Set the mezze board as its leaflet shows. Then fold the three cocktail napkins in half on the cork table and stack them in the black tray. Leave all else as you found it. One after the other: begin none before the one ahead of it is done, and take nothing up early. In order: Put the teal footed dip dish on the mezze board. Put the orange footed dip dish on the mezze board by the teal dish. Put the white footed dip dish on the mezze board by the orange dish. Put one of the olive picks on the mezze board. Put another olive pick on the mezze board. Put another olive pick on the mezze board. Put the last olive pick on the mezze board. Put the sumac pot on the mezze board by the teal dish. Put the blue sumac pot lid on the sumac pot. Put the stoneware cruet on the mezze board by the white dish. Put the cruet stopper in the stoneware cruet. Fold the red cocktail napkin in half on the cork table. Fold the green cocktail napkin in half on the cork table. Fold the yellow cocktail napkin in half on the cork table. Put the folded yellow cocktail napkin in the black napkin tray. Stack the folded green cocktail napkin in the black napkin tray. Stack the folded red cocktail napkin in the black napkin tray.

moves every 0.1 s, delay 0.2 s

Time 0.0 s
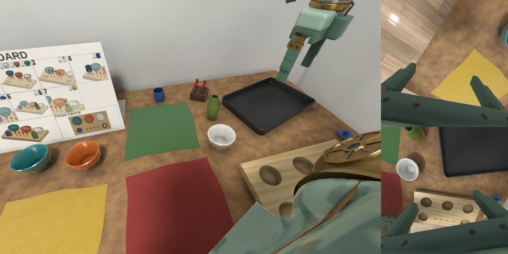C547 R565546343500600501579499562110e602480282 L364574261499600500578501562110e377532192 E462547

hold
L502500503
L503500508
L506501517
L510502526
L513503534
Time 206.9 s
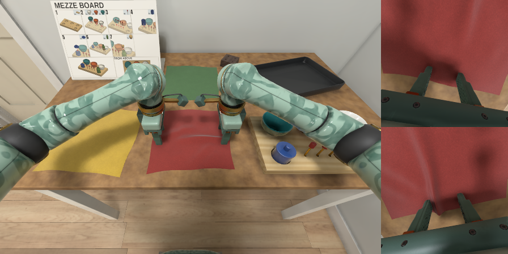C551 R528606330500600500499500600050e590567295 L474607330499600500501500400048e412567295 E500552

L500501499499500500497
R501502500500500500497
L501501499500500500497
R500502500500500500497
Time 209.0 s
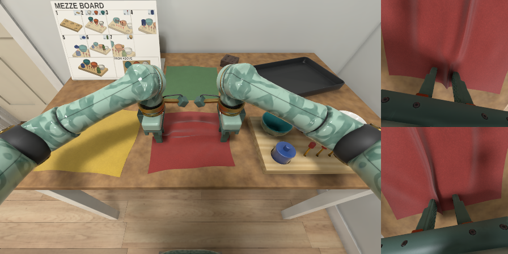C551 R528607330500600500499500600030e589567295 L474607329499600500501500400031e413568295 E500552

L500501499500500500497
R500502500500500500497
L500501499499500500497
R500502500500500500497
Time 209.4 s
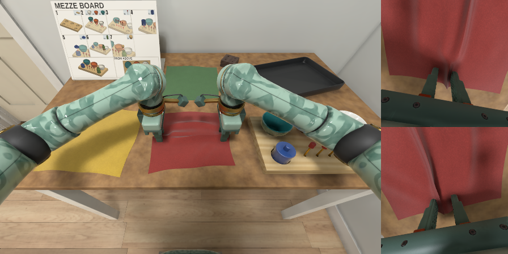C551 R528607330500600500499500600025e590567295 L474607329499600500501500400025e413568295 E500552

L500501500500500500497
R501502500500500500497
L500501499500500500497
R500502499500500500497
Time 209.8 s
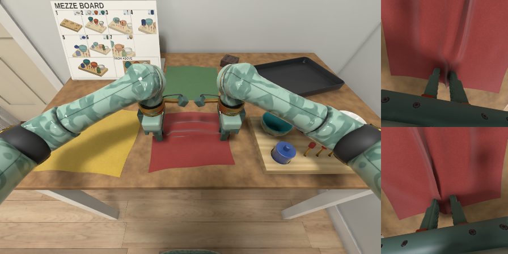C551 R528607330500600500499500600021e589567295 L474607330499600500501500400020e413568295 E500552

L500501499499500500497
R500502499500500500497
L500501499500500500497
R501502500500500500497
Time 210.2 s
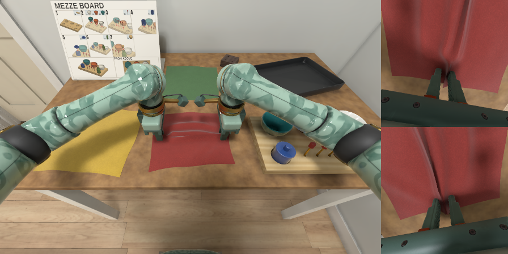C551 R528607330500600500499500600016e589567295 L474607329499600500501500400015e413568295 E500552

L500501500500500500497
R501502500500500500497
L500501500500500500497
R500502500500500500497
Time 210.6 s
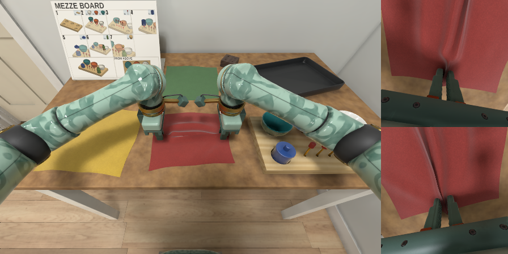C551 R528607330500600501499499600011e590567295 L474607329500600500501500400009e413568295 E500552

L500501501500500500497
R500502500499500500497
hold
hold
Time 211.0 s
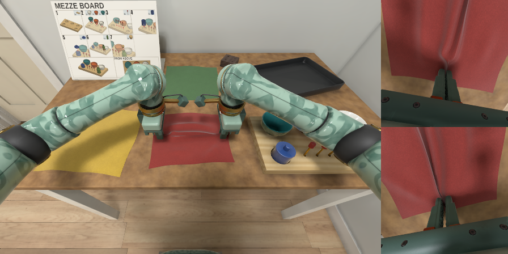C551 R528607330500600500499500600003e590567295 L474607329500600500501500400002e413568295 E500552

hold
L500501500500500500507
R501502500500500500507
hold
hold
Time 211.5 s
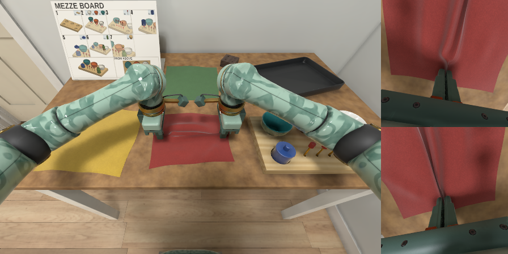C551 R528607330500600500499500600003e589567295 L474607329500600500501500400002e413568295 E500552

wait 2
R500499500500501499506 L499499501500500500506
R500496500 L499495501
R500490500500500500500 L500489500
R501484499 L500484499
R501480500 L500481499
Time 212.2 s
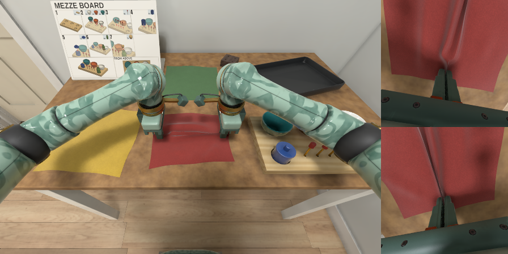C551 R528606330500600500499500600003e589566295 L474607329500600500501500400002e413568295 E500552

R500479500 L500479500
R500478501 L500478501
R500478502e499486505 L500478502
R500478503 L500479504
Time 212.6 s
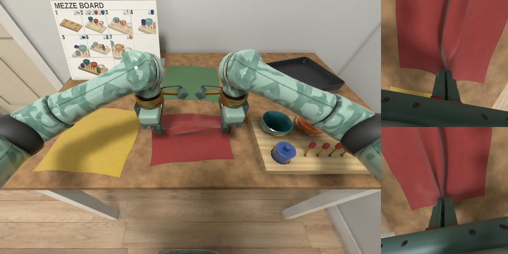C551 R528599330500600500499500600003e590561297 L474599329500600500501500400002e412561298 E500552

R500479504 L500479505
R500479506 L500479505
R500479506 L500479506e503486505
R500479506 L500479507e504487505
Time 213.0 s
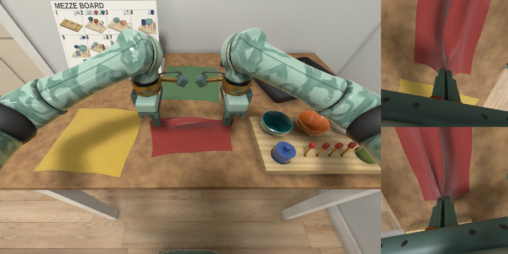C551 R528590332500600500499500600003e590554300 L474590331500600500501500400002e412554300 E500552

R500480507 L500480506
R500481506 L500481506
R500483505 L500483505
R500487504 L500487503
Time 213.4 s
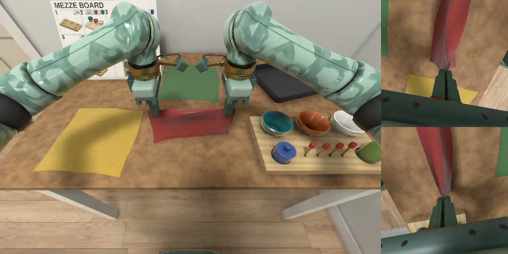C551 R528581334500600500499500600003e589547302 L474581334500600500501500400002e413547302 E500552

R500492502 L500492502
R500496500
R500498500
hold
